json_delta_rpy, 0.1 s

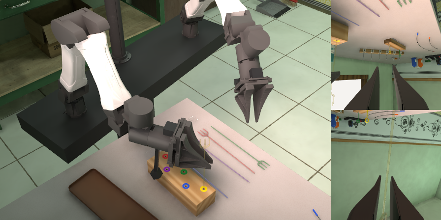R 560 -285 154, 93 37 -8, -37 93 -1, 15. L 563 -85 157, 59 -56 -58, 66 75 -6, 22. Camera 892 -798 874, -50 55 -67, 76 65 -3

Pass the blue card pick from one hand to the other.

{"left": {"position": {"x": -4.2, "y": 1.5, "z": -2.4}, "rotation": {"roll": 0.6, "pitch": -1.8, "yaw": -1.5}}}
